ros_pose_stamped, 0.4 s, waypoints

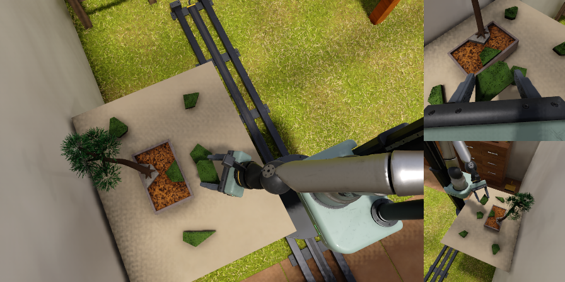R 401 -174 144, 57 -45 -69, -62 -78 0, 69. Base. Camera 454 -30 1041, -10 -24 -97, -91 41 0
pose: {position: {x: 0.4008, y: -0.1737, z: 0.1441}, orientation: {x: 0.867, y: -0.304, z: 0.374, w: 0.130}}
gripper: {position: 0.0687}
base: {forward: 0.0000, left: 0.0000, turn_left: 0.000}

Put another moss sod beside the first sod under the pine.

pose: {position: {x: 0.4114, y: -0.1832, z: 0.1449}, orientation: {x: 0.891, y: -0.224, z: 0.384, w: 0.095}}
gripper: {position: 0.0648}
base: {forward: 0.0000, left: -0.0001, turn_left: 0.000}
